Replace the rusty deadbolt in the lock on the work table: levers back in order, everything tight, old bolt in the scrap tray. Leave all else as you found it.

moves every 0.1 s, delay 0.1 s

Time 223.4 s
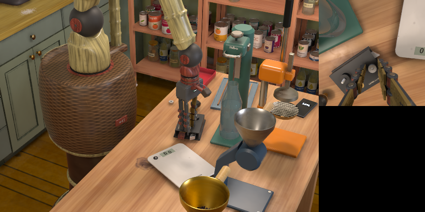C533 R524769639500600500430500429029e480609668

R499499500500523500500
R499498500500545500500
R499498500500557499500
R498498500500559499500
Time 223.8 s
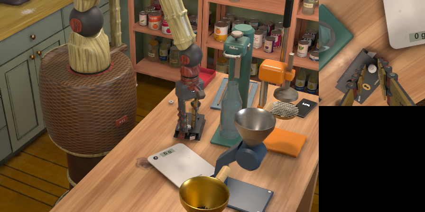C533 R525769639500600500404500473029e480609668

R498499500500559500500
R499499500500559500500
R499499500500560500500
R498498500500560499500
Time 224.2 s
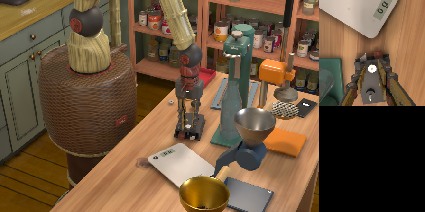C533 R524769639500600500415500553029e480609668

R498498500500559499500
R498498500501559499500
R499498500501559500500
R499498500501560500500
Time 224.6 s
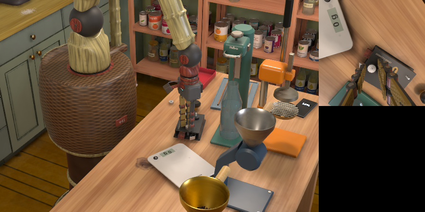C533 R524769639500600500482500598029e480609668

R499499500500560500500
R498499500500560500500
R498498500500559499500
R499498500500559499500
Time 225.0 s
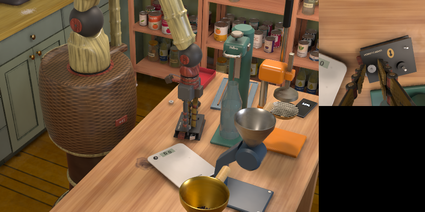C533 R524769639500600500562500579029e480609668

R499498500500559499500
R499499500501559500500
R499499500501560500500
R498499500501560500500
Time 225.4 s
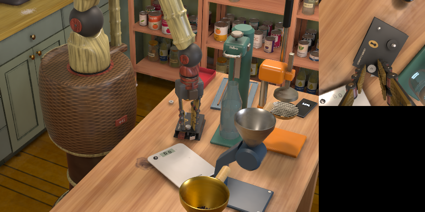C533 R524769639500600500600500507029e480609668

R498498500500559499500
R498498500500559499500
R499498500500559500500
R499498500500560500500
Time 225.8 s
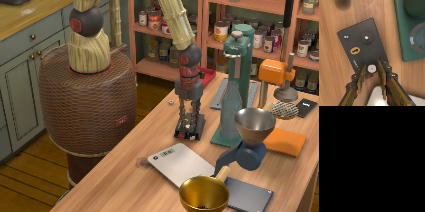C533 R524769639500600500572500431029e480609668

R499498500500560500500
R499499500500559499500
R498499500500559499500
R498498500500556499500
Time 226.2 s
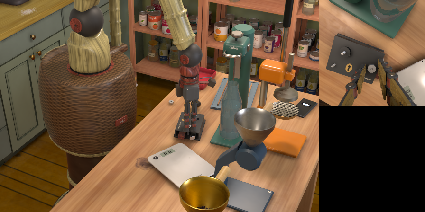C533 R524769639500600500497500400029e479609668

R499498500500537500500
hold
R499499500
R499498500500500500482
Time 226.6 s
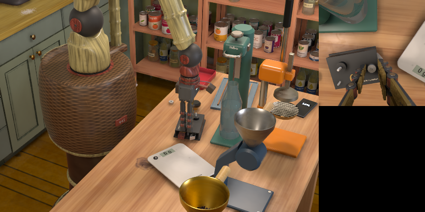C533 R524769639500600500465500406029e480609668

R498498500
hold
hold
hold
hold
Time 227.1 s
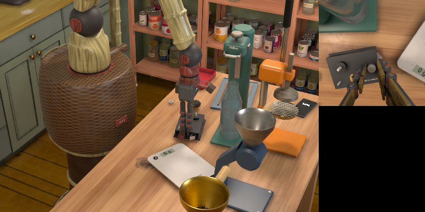C533 R524769639499600500465500406019e480609668

hold
hold
R499499500500496499500
R499499500500476500504
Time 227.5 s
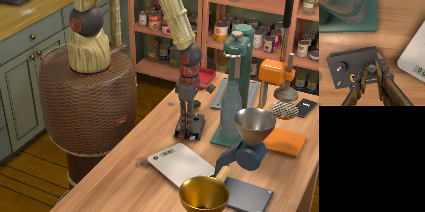C533 R524769639499600500465500406018e479609668

R499499500500455500500
R499499500500443500500
R499498500500441500500
R499499500500441500500
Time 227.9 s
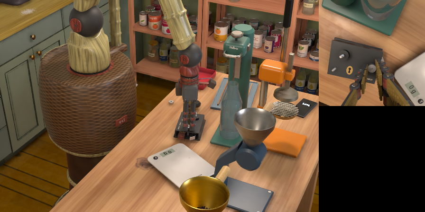C533 R524769639500600500536500407018e480609668

R499499500500441500500
R499499500500441500500
R499499500500440500500
R499499501500440500500
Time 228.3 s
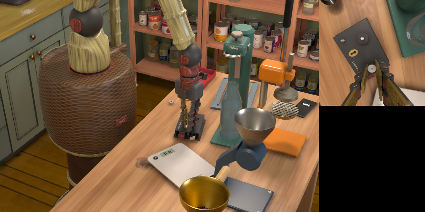C533 R524769639500600500589500454018e479609668

R499499501499440500500
R499499501499441500500
R499499500500441500500
R498499500500441501500
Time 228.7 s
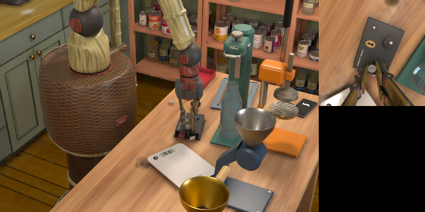C533 R524769639500600500593500536018e479609668

R498498500500440501500
R498498500499440500500
R498499500499440500500
R498499500499441500500
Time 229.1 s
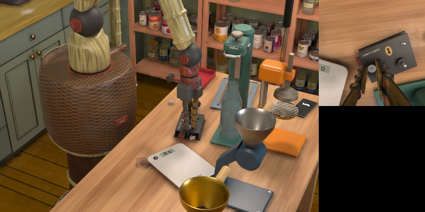C533 R524769639501600500536500593018e479609668

R498499500500441501500
R498499500499440501500
R498499500499440501500
R498499500499440500500
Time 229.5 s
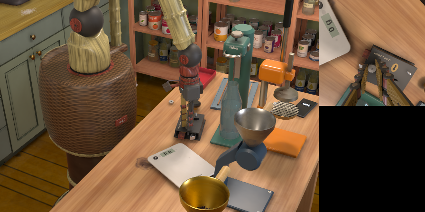C533 R524769639500600500455500589018e479609668

R498498500500441500500
R498499500500441500500
R499499500499441500500
R499499500499440500500
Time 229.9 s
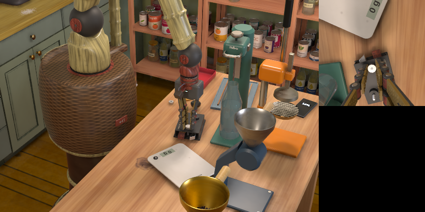C533 R524769639500600500404500526018e479609668

R499498500499440500500
R499498500500441500500
R499499500500445500500
R499499500500464500500
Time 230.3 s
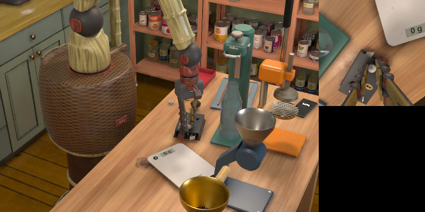C533 R524769639500600500416500446018e479609668

R499499500499485500500
hold
hold
R499499499500500500511
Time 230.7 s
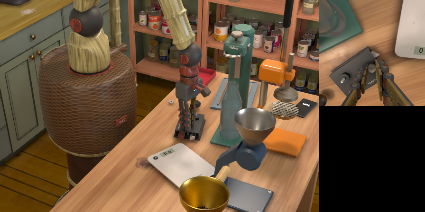C533 R524769639500600500430500429018e479609668

hold
hold
hold
hold
hold
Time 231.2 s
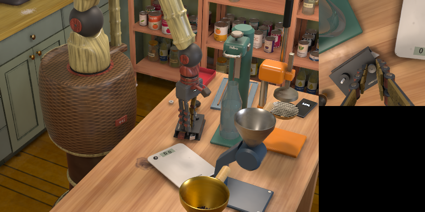C533 R524769639500600500430500429028e480609668

R498498501
hold
R498498501500504500500
R499498500500523500500
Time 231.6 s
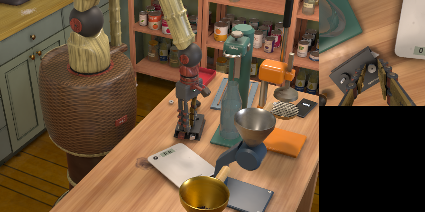C533 R524769639500600500428500430029e479609668

R499498500500544500500
R499499500500557499500
R499499500500559499500
R498498500501559499500
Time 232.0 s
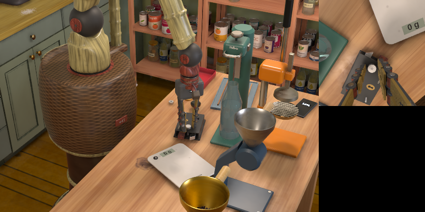C533 R524769639500600500400500493029e479609668

R498498500501559500500
R498499500500560500500
R499499500500560500500
R499498500500560499500
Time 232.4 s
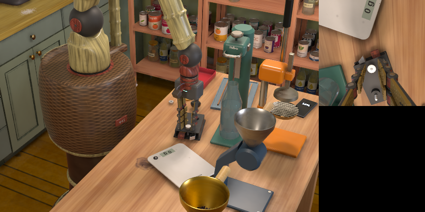C533 R524769639500600500428500570029e479609668

R499498500500559499500
R499498500500559500500
R499499500501559500500
R499499500501560499500
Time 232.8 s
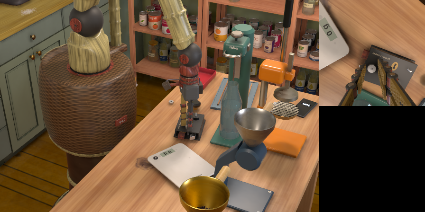C533 R524769639500600500503500600029e479609668

R498499500500560499500
R498498500500559500500
R498498500501559500500
R499498500501559500500
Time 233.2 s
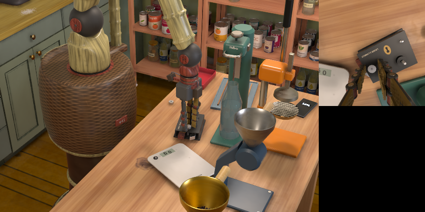C533 R524769639500600500576500565029e479609668

R499498500500560499500
R499498500500560499500
R498499500500560500500
R498499500500559500500
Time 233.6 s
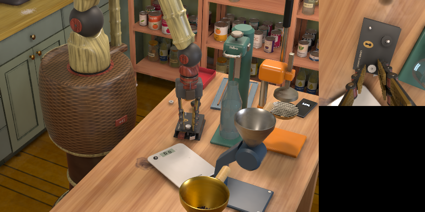C533 R524769639500600500599500486029e479609668

R499499500500559500500
R499498500500559499500
R499498500500559499500
R498498500500559499500
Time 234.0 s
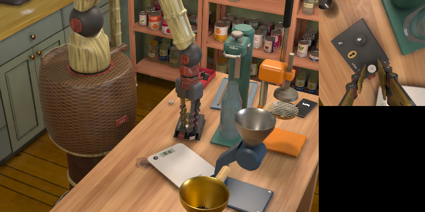C533 R524769639500600500556500417029e479609668

R499498500501560499500
R499498500501560499500
R499499500500556500500
R498499500500536500500
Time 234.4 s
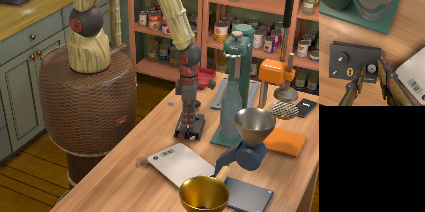C533 R524769639500600500477500403029e479609668

R499499500500515500500
hold
R499498500500500500482
hold
hold
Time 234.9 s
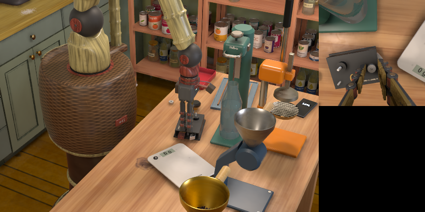C533 R524769639500600500465500406029e479609668

hold
hold
hold
hold
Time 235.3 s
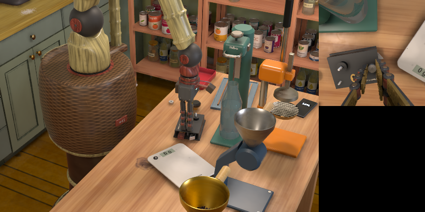C533 R524769639500600500465500406018e479609668

hold
R498499500500496500504
R498498500500476500500
R498498500500455500500
